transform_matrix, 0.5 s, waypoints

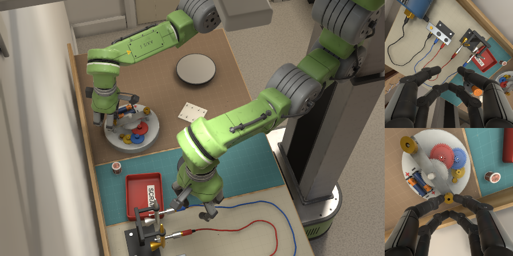R 615 10 84, 8 -3 -100, 38 93 0, 13, tips 18 -14 146, 18 15 146, -18 6 146, -18 -5 146. L 456 414 271, -1 -1 -100, 59 -81 0, 30, tips 19 23 146, 18 -23 146, -18 -5 145, -18 5 145. Base. Camera 616 911 1347, -15 -54 -83, -97 26 1
right matrix: -0.923 0.375 0.082 0.615 0.374 0.927 -0.031 0.010 -0.087 0.002 -0.996 0.084; gripper: 0.013; thumb: 0.018 -0.014 0.146; index: 0.018 0.015 0.146; middle: -0.018 0.006 0.146; ring: -0.018 -0.005 0.146
left matrix: 0.805 0.593 -0.005 0.456 0.593 -0.805 -0.005 0.414 -0.007 0.001 -1.000 0.271; gripper: 0.030; thumb: 0.019 0.023 0.146; index: 0.018 -0.023 0.146; middle: -0.018 -0.005 0.145; ring: -0.018 0.005 0.145
base: 0.000 0.000 0.000

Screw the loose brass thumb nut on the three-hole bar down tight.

right matrix: -0.093 0.996 0.007 0.601 0.992 0.093 -0.088 -0.001 -0.088 -0.001 -0.996 0.084; gripper: 0.000; thumb: 0.018 -0.002 0.141; index: 0.017 -0.002 0.139; middle: -0.018 -0.012 0.137; ring: -0.018 0.013 0.137
left matrix: 0.805 0.593 -0.005 0.456 0.593 -0.805 -0.006 0.414 -0.008 0.001 -1.000 0.271; middle: -0.018 0.021 0.130; ring: -0.018 -0.021 0.130
